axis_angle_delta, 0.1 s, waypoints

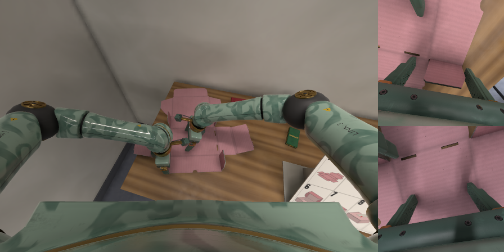R 433 8 817, -1 32 -95, 100 2 0, 100. L 320 95 837, 0 -1 -100, -100 -4 0, 96. Base. Head 0 57. Camera 110 0 1435, 54 0 -84, 0 -100 0

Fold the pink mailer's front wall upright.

right position: 0.0 0.0 -1.0; rotation: -0.44 -0.74 -0.51 0.2; gripper: 10.0
left position: 0.4 0.0 0.5; rotation: -0.31 -0.18 -0.93 0.8
base: -0.1 0.0 0.0
head: 0.1 0.0
